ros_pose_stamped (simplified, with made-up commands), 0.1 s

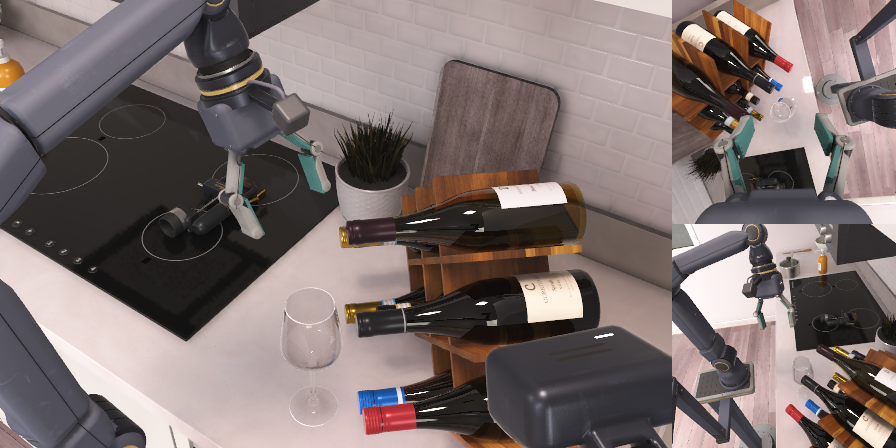R 341 -102 417, 3 -35 -94, -93 34 -15, 76. Camera -125 -418 863, 67 37 -64, 48 -88 0
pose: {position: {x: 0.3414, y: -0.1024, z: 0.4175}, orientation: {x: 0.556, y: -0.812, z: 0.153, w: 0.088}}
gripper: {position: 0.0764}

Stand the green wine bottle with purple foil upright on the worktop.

pose: {position: {x: 0.3462, y: -0.1112, z: 0.4025}, orientation: {x: 0.638, y: -0.726, z: 0.189, w: 0.177}}
gripper: {position: 0.0705}
